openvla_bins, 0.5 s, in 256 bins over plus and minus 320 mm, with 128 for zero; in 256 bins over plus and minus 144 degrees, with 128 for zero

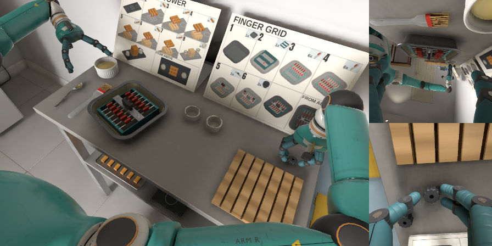R 331 108 658, -5 62 79, -85 -43 29, 31, tips 0 -24 146, 12 23 147, -12 24 147. L -335 -224 767, 60 80 1, 68 -52 52, 126, tips 0 75 146, 12 -73 146, -12 -73 146. Camera 594, 4 -62 -78

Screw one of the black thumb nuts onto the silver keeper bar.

128 128 129 128 128 128 7 128 131 127 128 126 127 128 126 128 128 128 128 128 128 128 255 128 128 128 128 128 128 128 128 128
